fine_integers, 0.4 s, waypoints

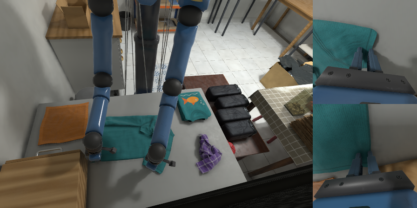R 640 -191 16, 3 -10 -99, 98 18 1, 19. L 660 112 15, 0 0 -100, 92 -40 0, 18. Base. Camera 888 54 900, -59 5 -81, -5 99 10
64015,-19087,1556,19504,23494,-838,1883,66042,11235,1464,26281,17158,62,1818,0,0,0

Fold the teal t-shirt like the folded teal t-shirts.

63815,-19097,1356,19473,23446,-639,1383,65842,11225,1264,26319,17182,-18,1404,14,7,1
